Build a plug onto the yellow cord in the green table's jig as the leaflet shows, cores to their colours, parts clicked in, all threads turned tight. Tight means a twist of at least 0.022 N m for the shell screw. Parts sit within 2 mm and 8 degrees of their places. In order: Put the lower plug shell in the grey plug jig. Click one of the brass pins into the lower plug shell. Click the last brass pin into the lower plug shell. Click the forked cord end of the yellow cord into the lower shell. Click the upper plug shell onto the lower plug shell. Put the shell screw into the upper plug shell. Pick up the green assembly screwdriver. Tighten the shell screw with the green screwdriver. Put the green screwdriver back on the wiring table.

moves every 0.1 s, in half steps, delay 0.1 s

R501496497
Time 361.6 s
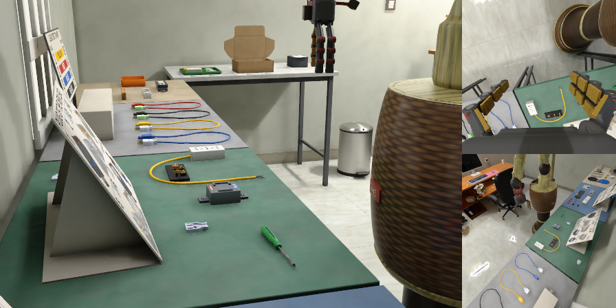C517 R553543575500600499502499400132e583398508

B500499500
B501495500
R504498499 B502489500
B503483500
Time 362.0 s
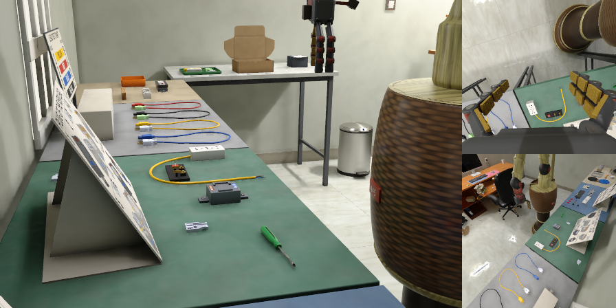C517 R553542576500600499502499400132e583398509

B503477500
B504472500
B505466500
B506462500
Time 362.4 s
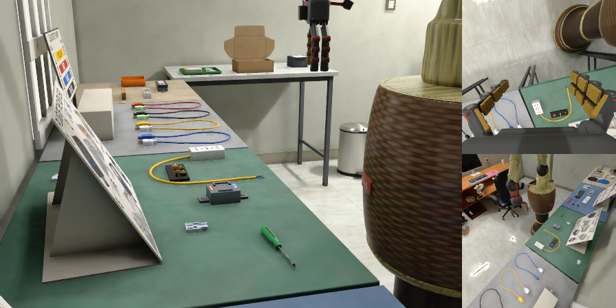C517 R552543587500600499502499400132e581399518

B507457501
B507453501
B508448500
B509445500
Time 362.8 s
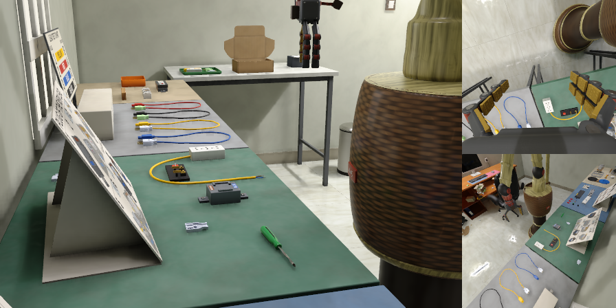C517 R548543608500600499502499400132e577399541

B509442500
B509439501
B510437501
B510435500
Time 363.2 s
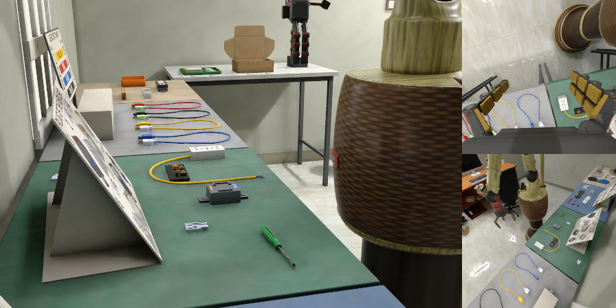C517 R543543633500600499502499400132e573398565

B510434500
B510433501
B510433501
B510434500
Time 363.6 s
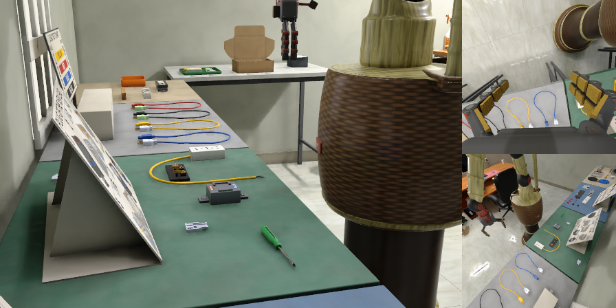C517 R539543657500600499502499400132e569398586

B510434500
B510435500
B510437501
B509440501
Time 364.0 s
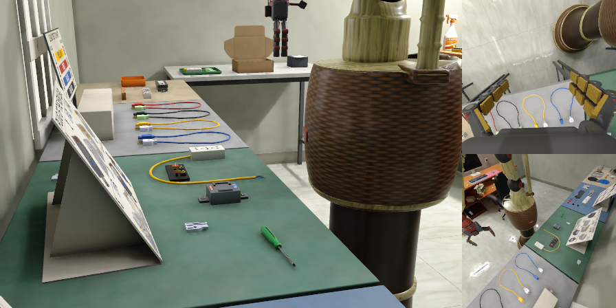C517 R535543684500600499502499400132e565398613

B509443500
B508446500
B508450500
B507454500
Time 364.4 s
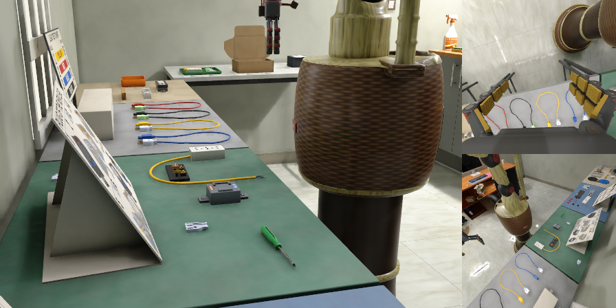C517 R530543707500600499502499400132e561398637

B507458500
B506463501
B505468501
B504473500
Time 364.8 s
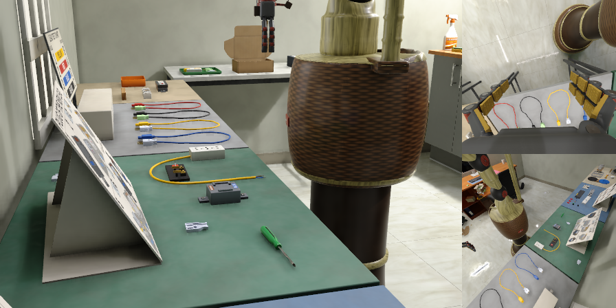C517 R527543723500600499502499400132e558398654

B503479500
B502484500
B501490500
hold
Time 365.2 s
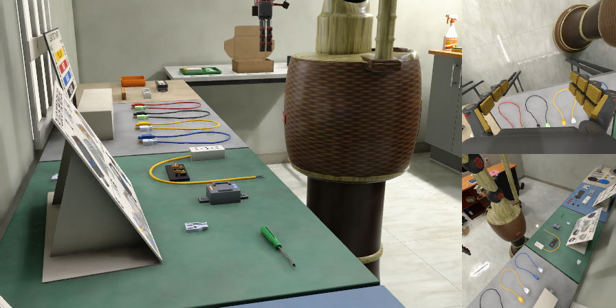C517 R526543731500600499502499400132e556398663

hold
hold
R502500499
R503512501e496518508
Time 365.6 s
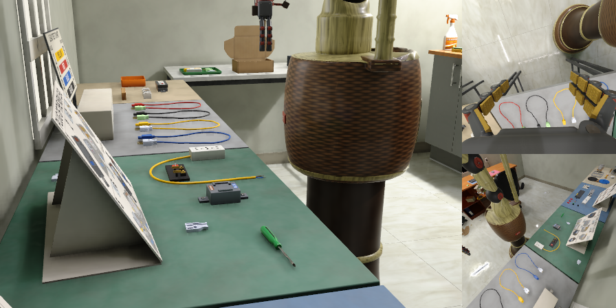C517 R526542731500600499502499400132e556398665

R503528501e498532505
R503542497e498544505
R501548497e496548508
R501544497e496548508
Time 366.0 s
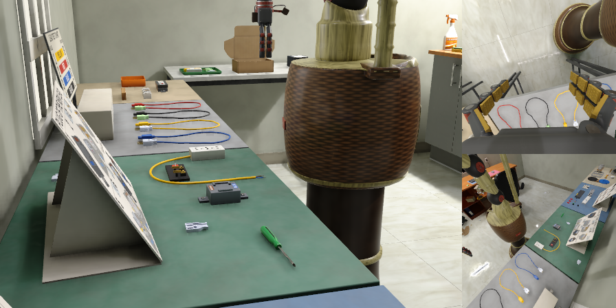C517 R526550732501600499502499400132e556404665

R502540499e498546505
R502536499e499544503
R503538497e499544503
R503538497e499544503
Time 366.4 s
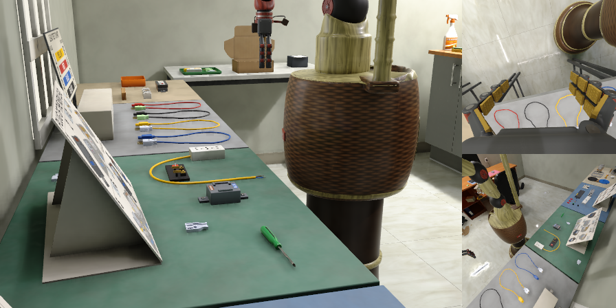C517 R526559732501600499502499400132e555413666

R501536497e499544503
R502538499e497544503
R502536499e497544503
R503536497e499542503
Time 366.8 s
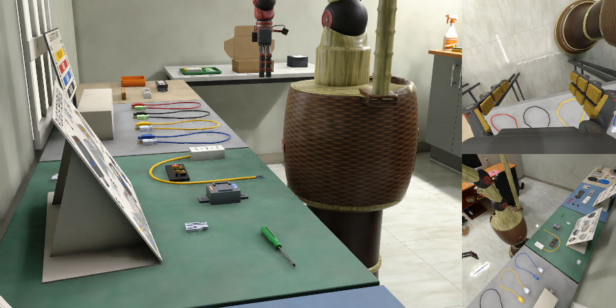C517 R526568732501600499502499400132e555421666

R501526497e501538497
R501512497e501524497
hold
hold
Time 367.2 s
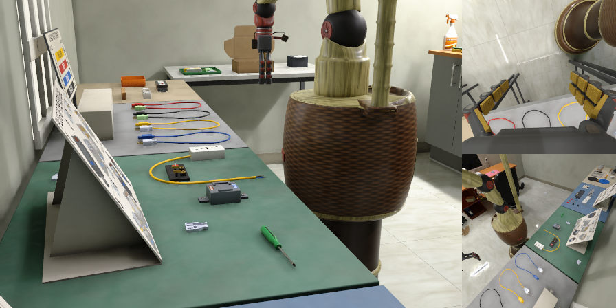C517 R526573732500600499502499400132e556428665

hold
hold
R493498487500500500460
R482498474500500500460
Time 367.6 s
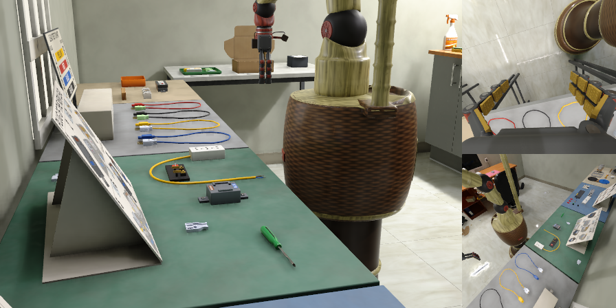C517 R526573732500600499502499400132e556428665

R465500455500498500460
R451502441
R437504425501498502460
R427504414501498502460
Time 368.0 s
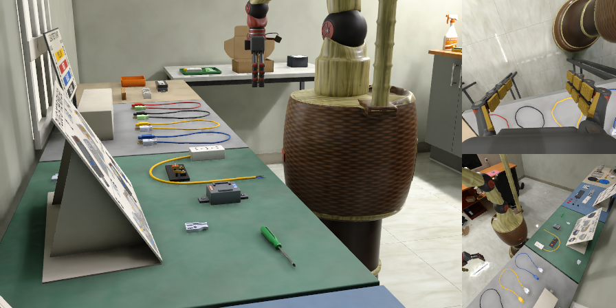C517 R517573722501600500503500400117e553427661

R423504409498498501460
R423504409498498501460
R423506409499496503460
R425506408499496503460
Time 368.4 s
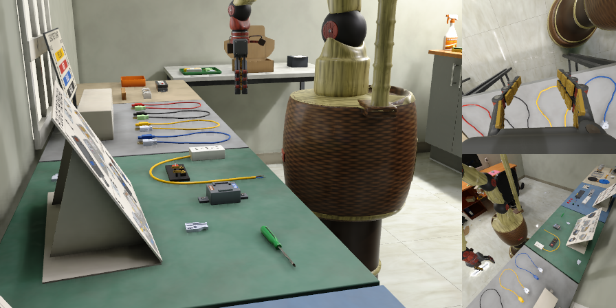C517 R501575704501600500504500400080e547426653

R425504408499498503469
R424504406497498503500
R429504402
R437504399498498501500
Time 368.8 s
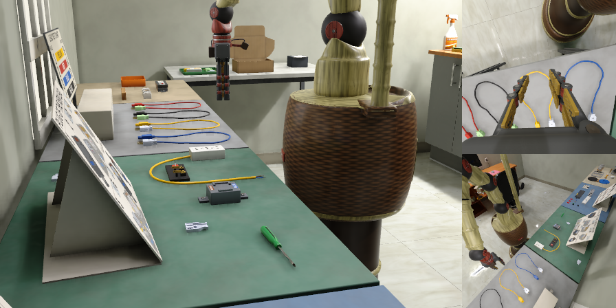C517 R485577685501600500506500400045e540426646

R448504395498498501500
R457504390499496503500
R465504385
R469504382
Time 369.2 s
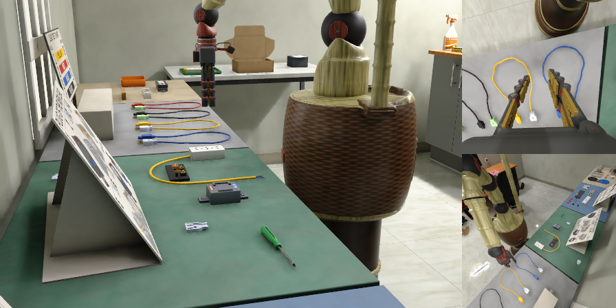C517 R475578663501600501508501400045e534427637

R469504382496498501500
R467504384496496501500
R467506384
R469506384
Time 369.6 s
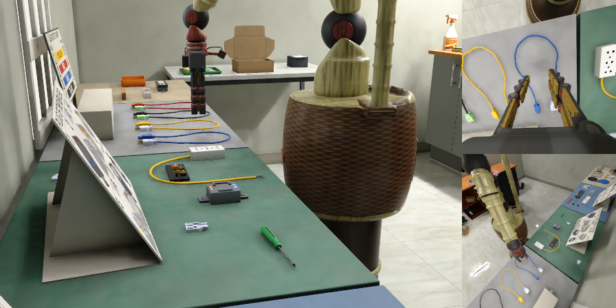C517 R468579639501600501510501400044e531427627

R476504383496498501500
R484502383
R492502382496496501500
R500500381
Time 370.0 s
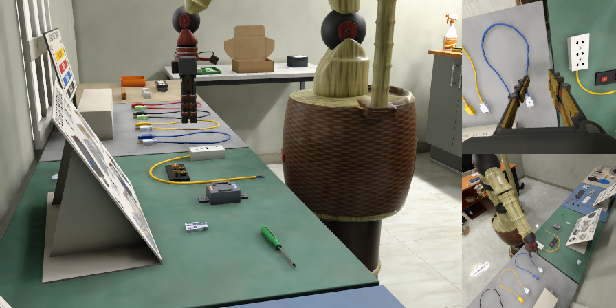C517 R463581615501600501511501401044e527428617

R507500381
R511500381498498501500
R513500383
R515500382496498499500
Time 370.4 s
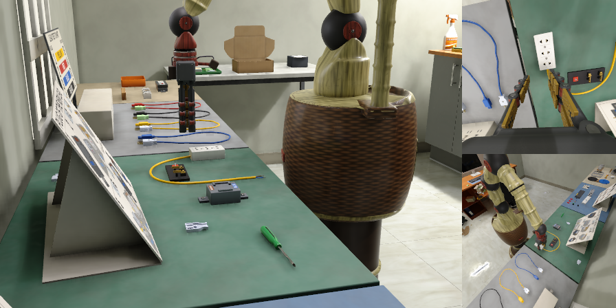C517 R464582590500600501513501401045e527429606

R515500382496498499500
R513500381496496499500
R513498381
R515498382498498501500
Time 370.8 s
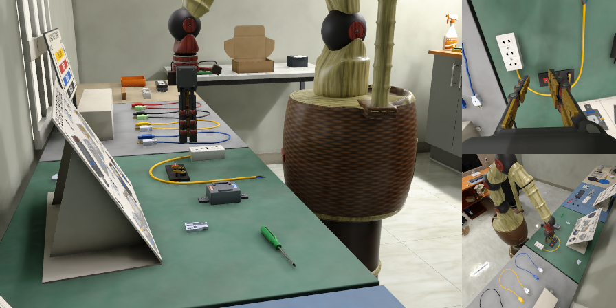C517 R467582566500600501514501401044e527431594

R515500382498498501500
R515500382
R513500383497498499500
R513498381497496499500
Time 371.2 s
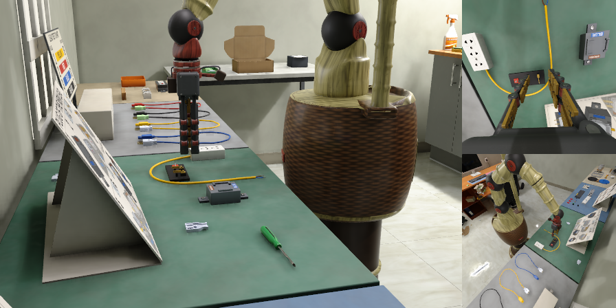C517 R470583541500600501515501401044e527434582

R515498382
R515498382
R513498383496498501500
R513500383
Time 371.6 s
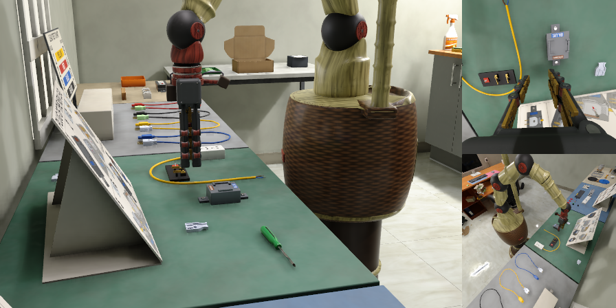C517 R473583516500600501517501401044e527439569

R513500383496498499500
R515500382497496499500
R514504385
R514508389498498501500
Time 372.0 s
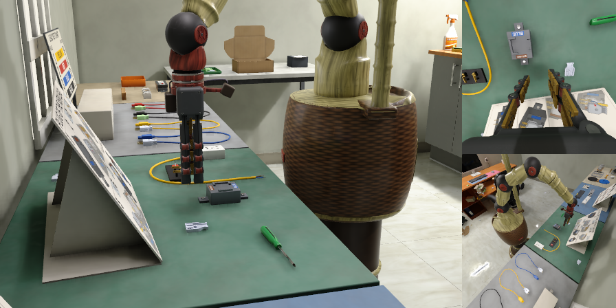C517 R475584491500600501519501402044e527447556

R513514404
R510518422498498501500
R507518447
R506516468
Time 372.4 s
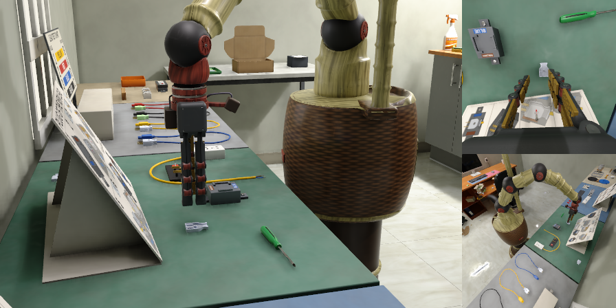C517 R477588472500600502520501402045e527457544

R504508488
R502500499
hold
hold
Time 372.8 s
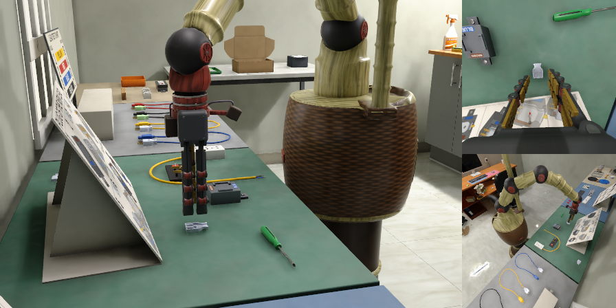C517 R478590469500600501521501402044e527460541

hold
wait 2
R503492503
hold
hold
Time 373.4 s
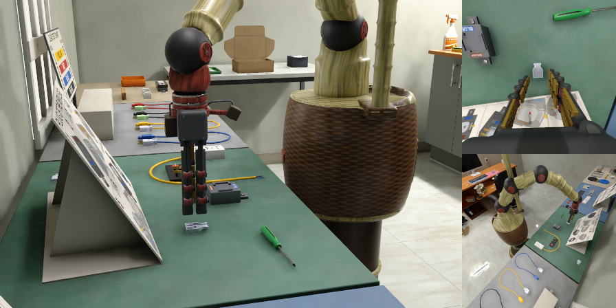C517 R478590469500600501521501402045e527460541

hold
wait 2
R501496504
hold
hold
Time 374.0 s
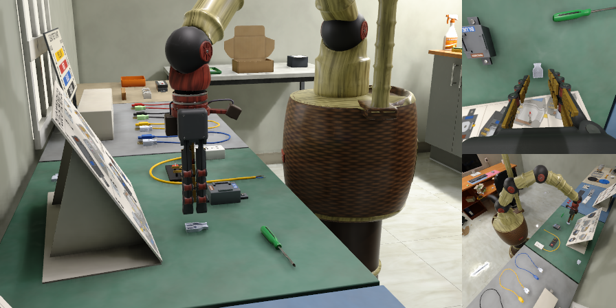C517 R478590469500600501521501402045e527460541

hold
R503504501498500501497
R501514504
R502528506
R502536506500498500500
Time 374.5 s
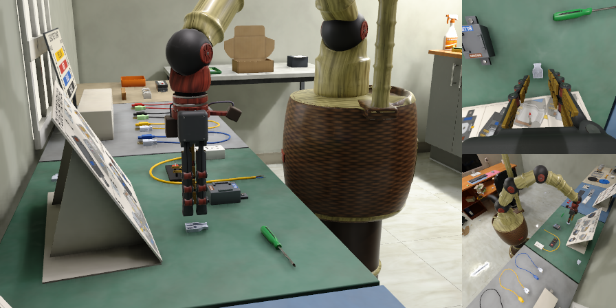C517 R478592470500600500521500402044e526461541

R502538506
R502532506
R501524504
R501514502498500501500
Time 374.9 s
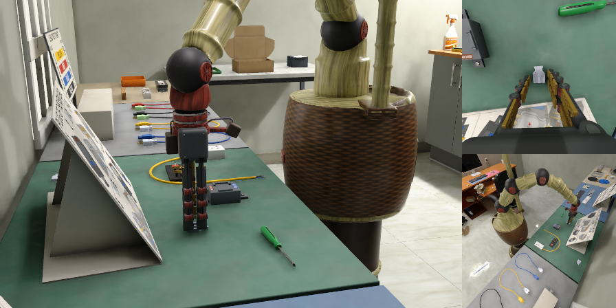C517 R478600470500600500521500402041e525465539

R503508501
R503504503
hold
hold
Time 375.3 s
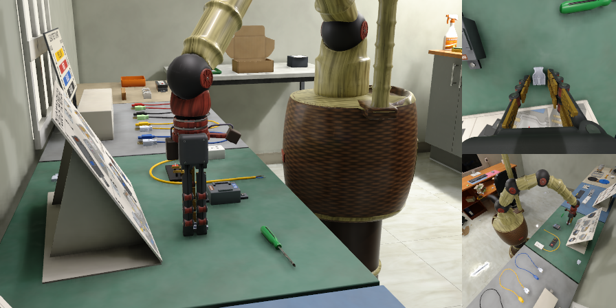C517 R478602470500600500521500402042e525466539

R503498503
R503494503
R503492503500500500483
hold
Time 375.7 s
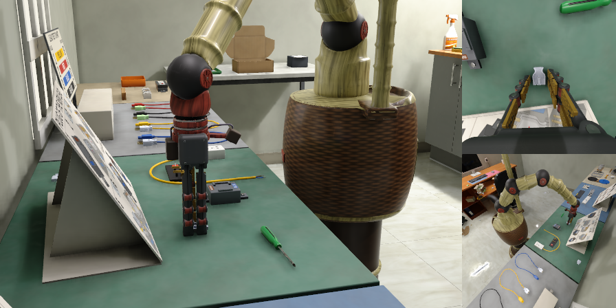C517 R478602470500600500521500402042e525466539

hold
hold
hold
hold
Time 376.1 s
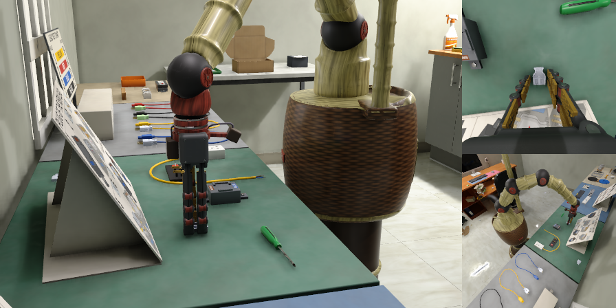C517 R478601470500600500521500402038e525466539

hold
R503496501498500501492
hold
hold
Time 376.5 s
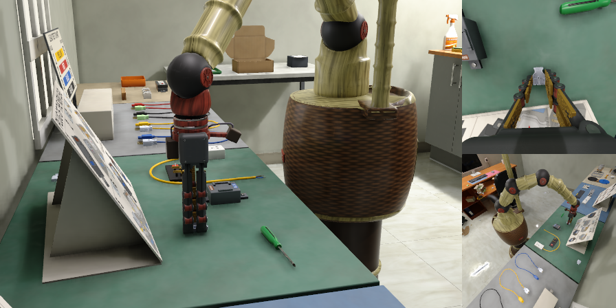C517 R478601470500600500521500402029e525465539

R501490504
R502484506500504500504
R505470513500514500500
R508460523500528500500
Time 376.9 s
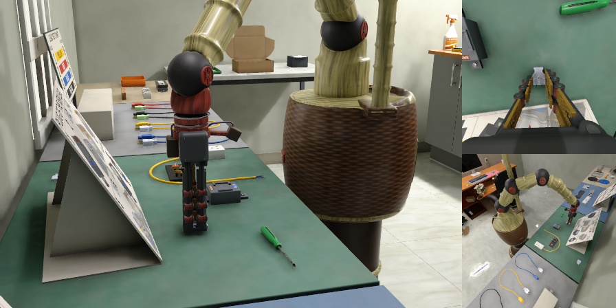C517 R478600471500600499520499402029e525464540

R513448538500544500500
R517444549501558497500
R522450562501570497500
R525460570501578497500
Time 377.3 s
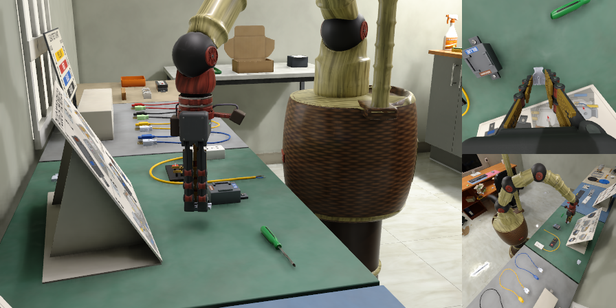C517 R480591477500600499491499400029e528455546

R526474578502582499500
R527484582502582499500
R528498585500582500500
R529502581500580500500
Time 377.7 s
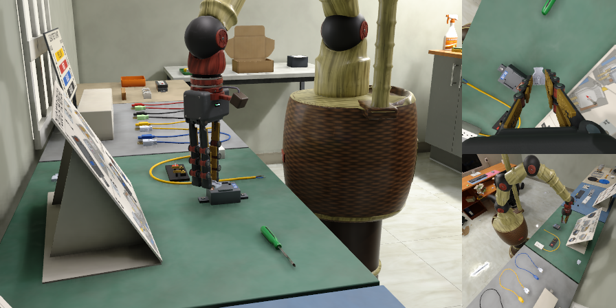C517 R485586493500600500438499421029e532445556

R525508572502572499500
R521512560502560499500
R515514541500544500500
R509512526500530500500
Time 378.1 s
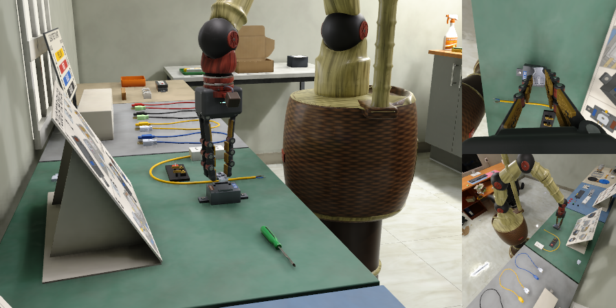C517 R490588507499600500407499462029e534440563

R505504513500516500500
hold
hold
hold
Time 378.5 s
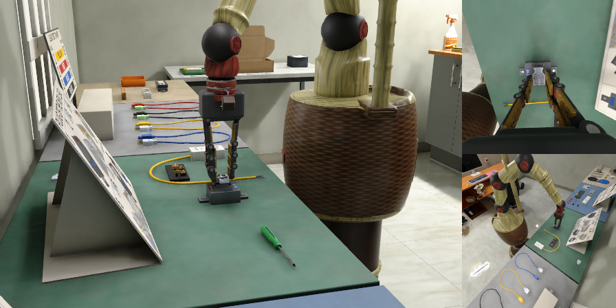C517 R491590511499600500403499476029e535440564

R503500501
R503504501500498500500
R504510501
R504510501
R504510501
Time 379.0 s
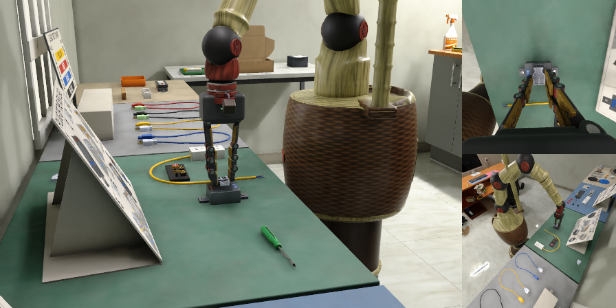C517 R491592511500600500403500475029e534441563

R503508501
R503506501
hold
R503504501
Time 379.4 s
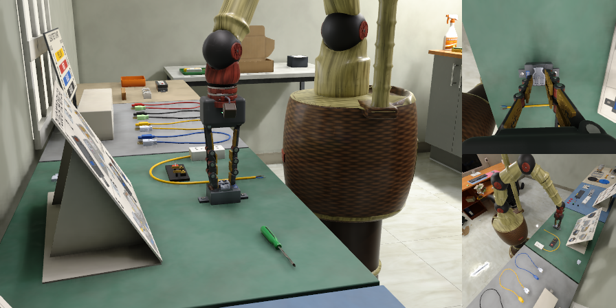C517 R491593510500600500403500475029e533442562

hold
hold
R503500501
R503496501501500502510
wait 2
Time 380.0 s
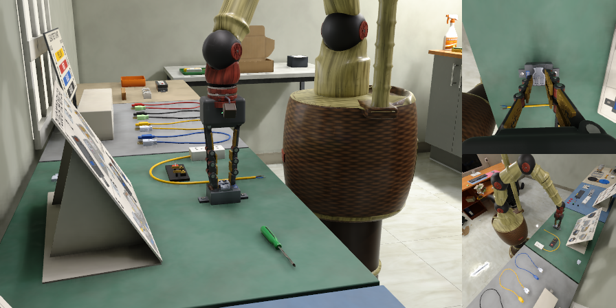C517 R491593510500600501403500475029e534442562

hold
hold
hold
R501496504
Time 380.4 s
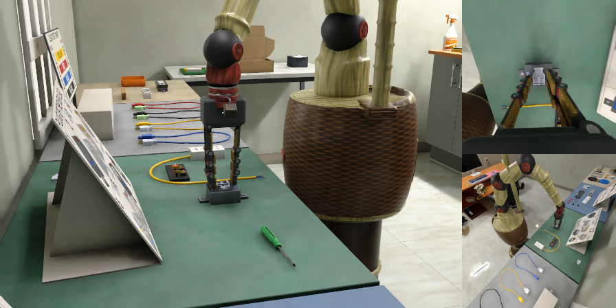C517 R491593510499600501403499475039e534442562

R501488504
R501480504
R503470501
R503466501
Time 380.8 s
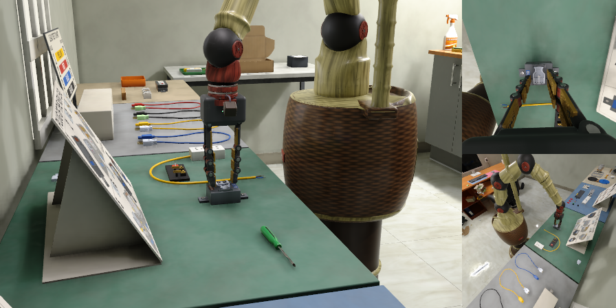C517 R491592510499600501403499475039e534441563

R503468501
R501476502
R501486502
R501492502
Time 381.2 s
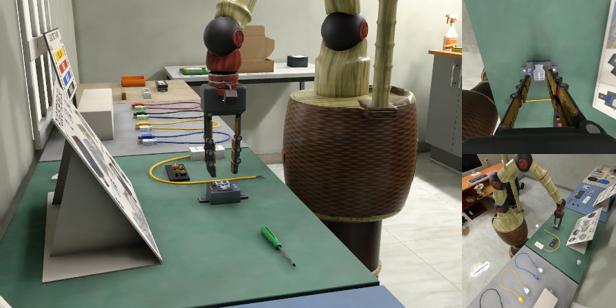C517 R491586510499600501403499475039e536438565

hold
hold
R496496508499490498475
R488496515499480498500
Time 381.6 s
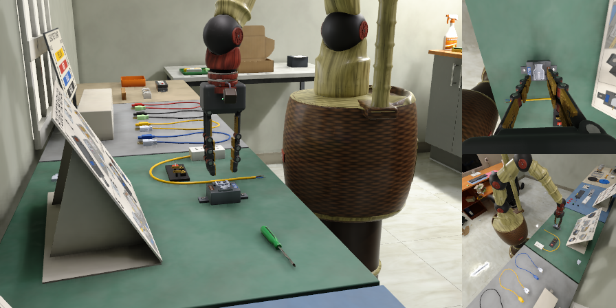C517 R491586511499600501404500473039e536438565

R474496528499468496500
R465496540500456494500
R456496550499442492500
R449496554499432492500
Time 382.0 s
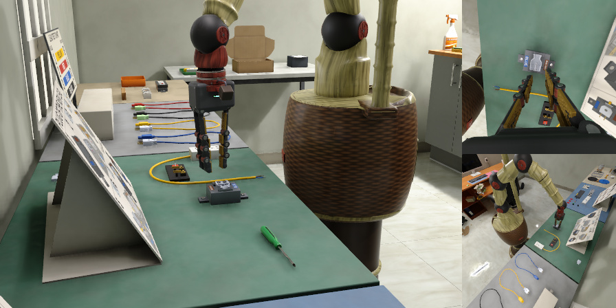C517 R485585516503600500414503450026e533438567

R446496557499428492500
R446496557497428492500
R446498557497428492500
R446500557495428493500
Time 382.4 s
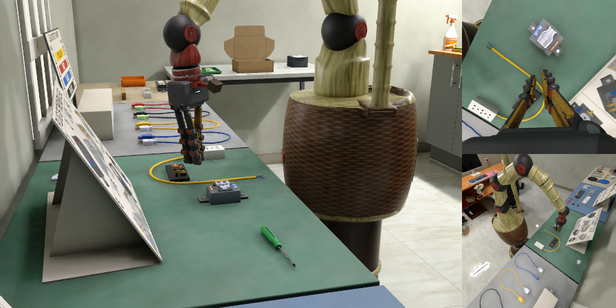C517 R474585528509600501449506414014e525439572

R447506555495428491500
R452514551495430491500
R460522544495436493500
R470526534495446493500
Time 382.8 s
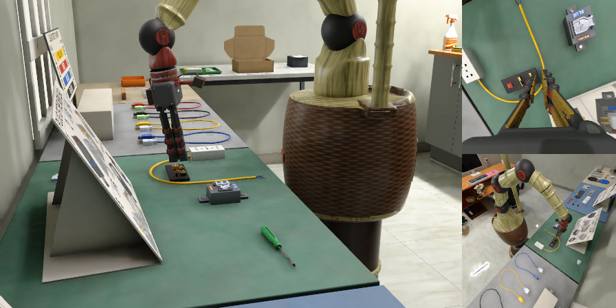C517 R463588538515599503498503400014e516443576

R482522526496460495500
R487516517497474499500
R495506510498488501500
hold
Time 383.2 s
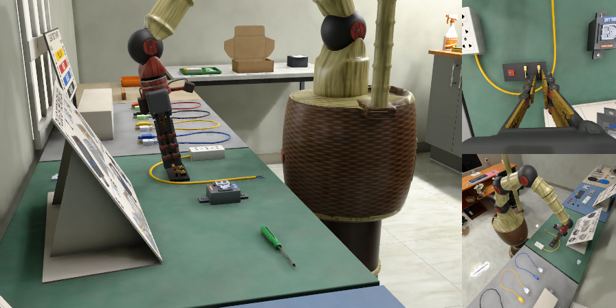C517 R458593543517598504523500403014e510448577

hold
R502500499
R500506500
R500512500
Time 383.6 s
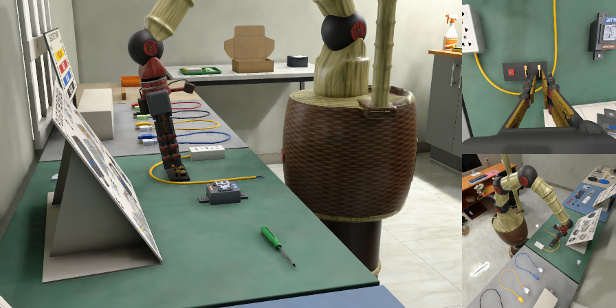C517 R459593543517598504524500403014e510448577

R500514500
R500514500
R500512500499500503500
R501508502
